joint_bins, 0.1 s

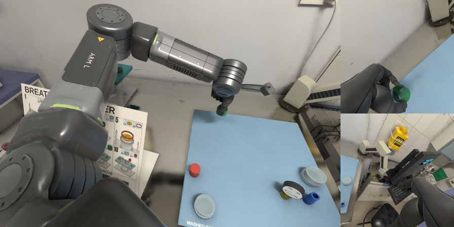R joints 122 65 -60 94 89 -115 28, 366 -388 482, 0 0 -100, 100 0 0, 96, tips 15 -12 123, 21 106 124, 4 106 125, -13 107 122, -28 104 102. L joints 109 40 -117 107 61 -72 96, 519 198 129, 1 0 -100, -93 -38 -1, 22, tips 15 -19 124, 15 -69 126, 7 -44 65, -10 -42 57, -22 -41 53. Torso joints 376. Base. Head 41 45. Camera 54 52 548, 53 47 -71, 66 -75 0

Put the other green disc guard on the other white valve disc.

128 128 128 128 128 128 128 255 128 128 128 128 128 128 128 128 128 128 128 128 128 128 128 131 138 128 131 128 121 131 19 128 128 128 128 128 128 128 128 128 128 128 128 128 128 128 128 128 128 128 128 128
